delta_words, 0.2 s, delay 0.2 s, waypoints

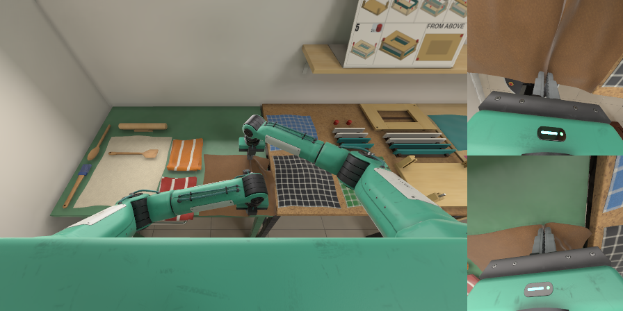R 78 712 487, 0 100 1, 100 0 0, 3. L 65 712 228, 0 100 -1, 100 -1 0, 6. Base. Head 0 55. Camera 1506, 0 82 57, 100 0 0

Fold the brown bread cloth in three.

R down 2 tipnear 1 tipright 1 open 2 L left 3 down 3 tipaway 0 close 3 B500500500 E500499
